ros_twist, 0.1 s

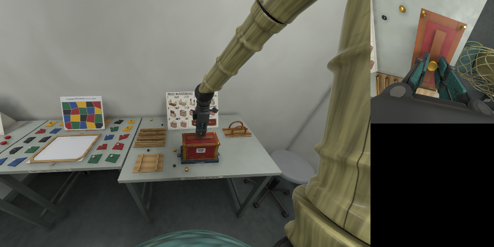R 621 -245 201, 1 -1 -100, -98 21 -1, 22. Base. Camera 134 -23 648, 78 -21 -59, -26 -97 0

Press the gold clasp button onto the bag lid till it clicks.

twist: {linear: {x: 0.000, y: -0.001, z: -0.034}, angular: {x: 0.00, y: 0.00, z: 0.00}}
gripper: {position: 0.000}
cmd_vel: {linear: {x: 0.000, y: 0.000}, angular: {z: 0.00}}
